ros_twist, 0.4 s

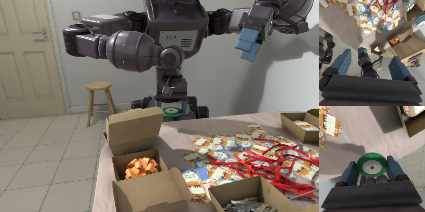R 718 -148 72, 0 0 -100, -19 -98 0, 71. L 824 35 269, 11 -41 -91, 71 -60 36, 94. Camera 1350 -304 332, -92 17 -35, 19 98 -2

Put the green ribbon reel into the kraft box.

right_twist: {linear: {x: 0.093, y: -0.214, z: 0.009}, angular: {x: -0.01, y: 0.00, z: 0.48}}
right_gripper: {position: 0.066}
left_twist: {linear: {x: 0.000, y: -0.002, z: 0.000}, angular: {x: 0.00, y: 0.00, z: 0.00}}
left_gripper: {position: 0.094}
